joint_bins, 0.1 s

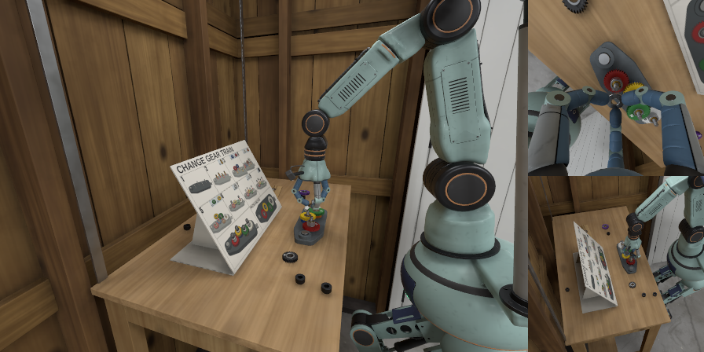R joints -2 -4 129 0 44 70, 315 13 95, 0 0 -100, 39 -92 0, 20, tips 0 -19 133, 15 8 133, -15 8 132. Torso joints 155. Base. Camera 215 718 404, 33 -90 -29, -94 -34 -2

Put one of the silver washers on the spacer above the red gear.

129 130 129 128 126 127 9 128 128 128 128 128 128 128 128 128 128 128 128 128
